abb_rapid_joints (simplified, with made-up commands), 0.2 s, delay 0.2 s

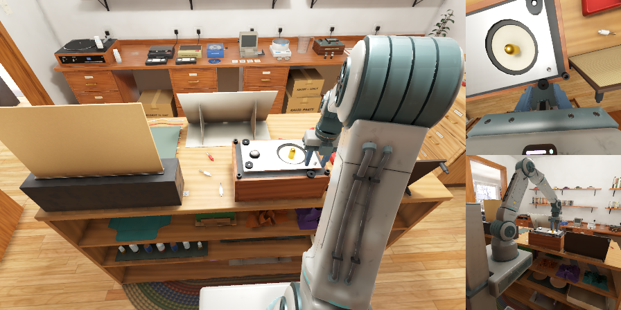R joints 11 21 -10 110 5 49 -15, 497 -152 194, 1 0 -100, -15 -99 0, 42. Torso joints 601. Base. Head -3 45. Camera 4 146 735, 71 -4 -71, -5 -100 0
MoveAbsJ [11.1,20.7,-10.1,109.9,5.0,49.0,-15.3], v10, fine, tool0;
g_MoveTo 41.8;
Set_torso [601.4];
Set_base [0.0,0.0,0.0];
Set_head [-2.9,45.0];

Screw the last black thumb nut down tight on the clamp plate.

MoveAbsJ [12.4,20.1,-8.5,110.7,4.3,49.1,-22.8], v40, fine, tool0;
Set_base [0.1,0.0,0.0];
